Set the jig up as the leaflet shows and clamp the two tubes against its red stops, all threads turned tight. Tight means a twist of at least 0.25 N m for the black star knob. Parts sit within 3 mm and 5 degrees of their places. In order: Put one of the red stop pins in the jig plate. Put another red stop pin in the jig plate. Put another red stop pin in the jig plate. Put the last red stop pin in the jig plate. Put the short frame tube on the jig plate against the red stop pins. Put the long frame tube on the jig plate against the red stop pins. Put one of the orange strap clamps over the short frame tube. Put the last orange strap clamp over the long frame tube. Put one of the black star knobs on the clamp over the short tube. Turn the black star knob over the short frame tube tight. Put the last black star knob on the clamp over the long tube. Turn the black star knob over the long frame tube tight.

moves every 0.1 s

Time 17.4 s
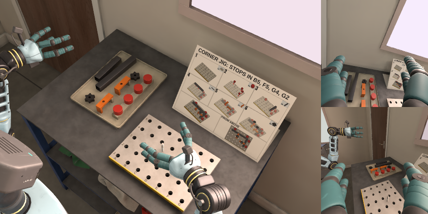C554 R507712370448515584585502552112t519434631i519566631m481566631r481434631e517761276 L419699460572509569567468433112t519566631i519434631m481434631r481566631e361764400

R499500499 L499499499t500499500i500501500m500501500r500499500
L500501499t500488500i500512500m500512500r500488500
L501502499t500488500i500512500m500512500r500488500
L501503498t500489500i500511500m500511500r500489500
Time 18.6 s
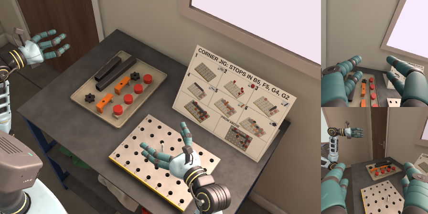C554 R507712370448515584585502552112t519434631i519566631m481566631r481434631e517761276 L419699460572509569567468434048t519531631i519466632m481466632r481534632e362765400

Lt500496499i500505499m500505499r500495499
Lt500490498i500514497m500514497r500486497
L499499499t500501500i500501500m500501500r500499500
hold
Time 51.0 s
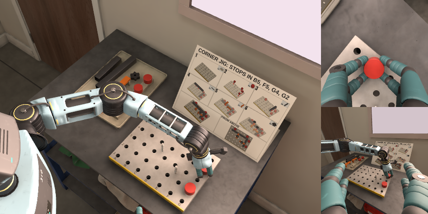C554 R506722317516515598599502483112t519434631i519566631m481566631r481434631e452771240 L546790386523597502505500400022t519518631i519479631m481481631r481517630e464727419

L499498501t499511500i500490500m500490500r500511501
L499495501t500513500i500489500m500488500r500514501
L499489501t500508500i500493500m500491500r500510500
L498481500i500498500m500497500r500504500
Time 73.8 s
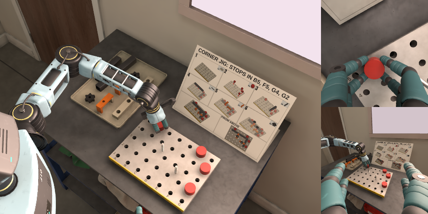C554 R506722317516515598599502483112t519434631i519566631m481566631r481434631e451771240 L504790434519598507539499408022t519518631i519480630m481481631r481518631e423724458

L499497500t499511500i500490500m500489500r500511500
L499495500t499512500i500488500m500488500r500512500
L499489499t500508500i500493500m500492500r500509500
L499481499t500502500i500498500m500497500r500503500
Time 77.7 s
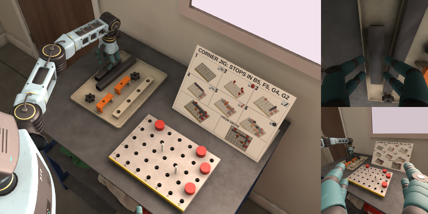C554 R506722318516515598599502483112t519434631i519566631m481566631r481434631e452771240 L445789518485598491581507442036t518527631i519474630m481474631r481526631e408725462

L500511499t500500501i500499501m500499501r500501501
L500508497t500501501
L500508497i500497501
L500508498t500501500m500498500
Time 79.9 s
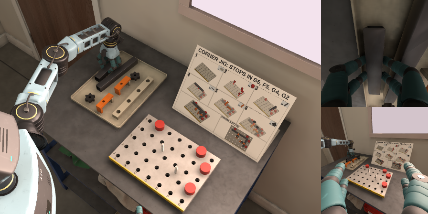C554 R506722318516515598599502483112t519434631i519566631m481566631r481434631e452771240 L445795518485598491581507442024t518520630i519480631m481480631r481520630e409727461

L499480498
L501473496
L504471491
L513474477
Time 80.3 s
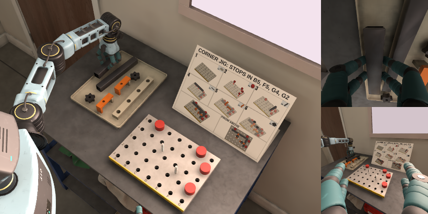C554 R506722318516515598599502483112t519434631i519566631m481566631r481434631e451771240 L446787517485599491581507442024t518520630i519480631m481480631r481520630e406724462

L523477462
L532481447
L537483438
L541485434
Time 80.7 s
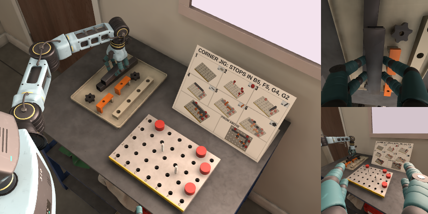C554 R506722318516515598599502483112t519434631i519566631m481566631r481434631e452771240 L456780501485599492581507442024t518520630i519480631m481480631r481520630e400723462

L541486433
L542487432
L542487432499501500500
L542488431
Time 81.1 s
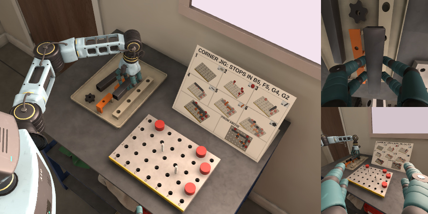C554 R506722318516515598599502483112t519434631i519566631m481566631r481434631e452771240 L472776474485599492581508441024t518520630i519480631m481480631r481520630e404723462

L542488431e534498497
L542489431e539498495
L542489432e543498492
L542490431e546500488
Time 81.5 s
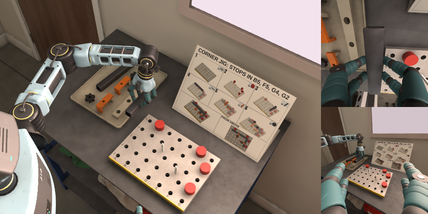C554 R506722318516515598599502483112t519434631i519566631m481566631r481434631e451770240 L486772453485599492580508441024t518520630i519480631m481480631r481520630e417722460

L542490432499501499500e549499484
L542491432e551498480
L542491432e553498473
L542492431e555497467
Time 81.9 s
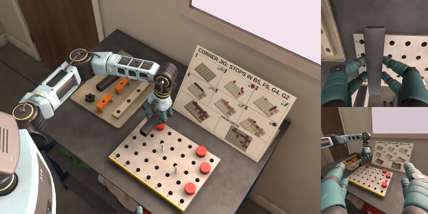C554 R506722318516515598599502483112t519434631i519566631m481566631r481434631e451770240 L501769429485599492580507440024t518520630i519480631m481480631r481520630e435722453

L542493431e553497462
L542494431e553497455
L542495431e549497449
L542497432499501499500e546496442
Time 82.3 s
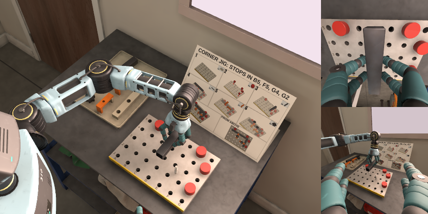C554 R506722317516515598599502483112t519434631i519566631m481566631r481434631e451770240 L518767402485598492580507440024t518520630i519480631m481480631r481520630e453721438

L540501434
L534512443500501499500
L526524455
L515530473
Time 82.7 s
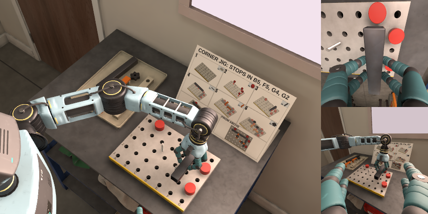C554 R506722317516515598599502483112t519434631i519566631m481566631r481434631e451770240 L530773383484598492579508439024t518520630i519480631m481480631r481520630e466721417

L506529489
L500519498
L498509501
hold
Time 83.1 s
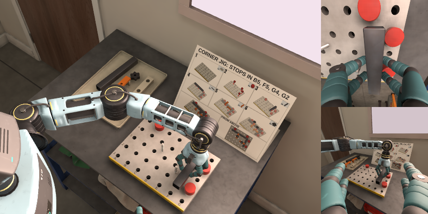C554 R506722317516515598599502483112t519434631i519566631m481566631r481434631e451771240 L531779381485599492579507439024t518520630i519480631m481480631r481520630e467724413

hold
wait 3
L498499502
hold
hold
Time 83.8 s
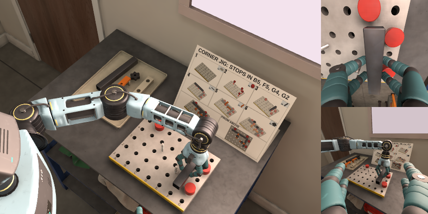C554 R506722317516515598599502483112t519434631i519566631m481566631r481434631e451771240 L531779382485599492579507439024t518520630i519480631m481480631r481520630e467725413

hold
L498504501
L498509501499500500500
L499513502
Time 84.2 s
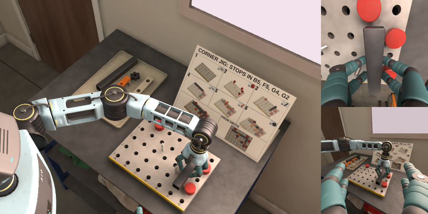C554 R506722317516515598599502483112t519434631i519566631m481566631r481434631e451771240 L531782382485598491579507439024t518520630i519480631m481480631r481520630e467725413

L500514502
L502514502
L502512502
L502510501
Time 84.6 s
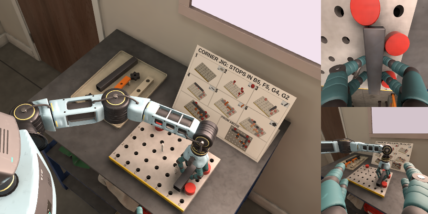C554 R506722317516515598599502483112t519434631i519566631m481566631r481434631e451771240 L532787382485598491579506439024t518520630i519480631m481480631r481520630e467728412

L501507501
L500504501
hold
hold
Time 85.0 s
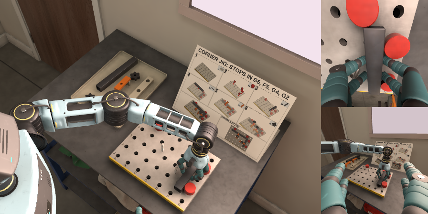C554 R506722317516515598599502483112t519434631i519566631m481566631r481434631e451770240 L532789382485598491579506439023t518520630i519480631m481480631r481520630e467729410

hold
Lt500485495i500526489m500526488r500474489
Lt500495498i500509497m500509497r500491497
L499499500t500501500i500499500m500499500r500501500
Lt500503500i500497500m500497500r500503500
L499497501t500503500i500497500m500497500r500503500
L498493501
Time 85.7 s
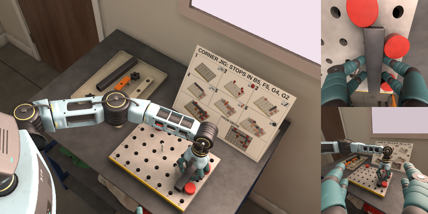C554 R506722317516515598599502483112t519434631i519566631m481566631r481434631e451771240 L532788382485598491579506439030t518523630i519477631m481477631r481523631e467728410

L498484501
L497476503t500501500
L489469514501500499500i500498500m500498500r500501500
L480467529502501498500t500501501r500502500
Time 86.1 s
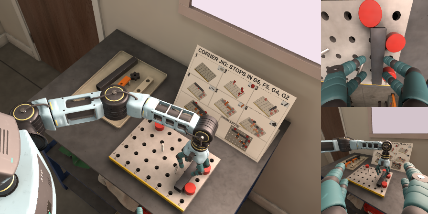C554 R506722317516514598599502483112t519434631i519566631m481566631r481434631e451771240 L531780385486599492579506439033t518524630i519475631m481475631r481524631e466725414

L470475547502501497500t500501501m500498500
L462484559502501497500t500501501i500499500
L458494565502501497500t500501500
L457498566503502497500t500501500
